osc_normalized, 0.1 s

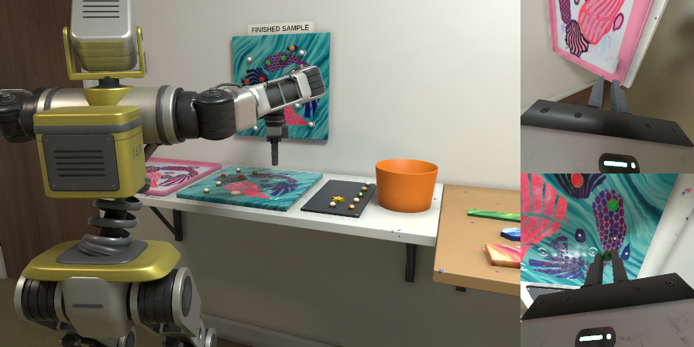R 534 -324 73, -1 0 -100, 100 1 -1, 16. L 445 282 131, 54 -20 -82, -77 28 -57, 14. Base. Camera -869 -394 416, 96 8 -27, 8 -100 -2

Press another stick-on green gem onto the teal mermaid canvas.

[0.012, 0.009, -0.020, 0.000, 0.000, 0.000, 1.00, 0.000, 0.000, 0.000, 0.000, 0.000, 0.000, 0.74, 0.000, 0.000, 0.000]
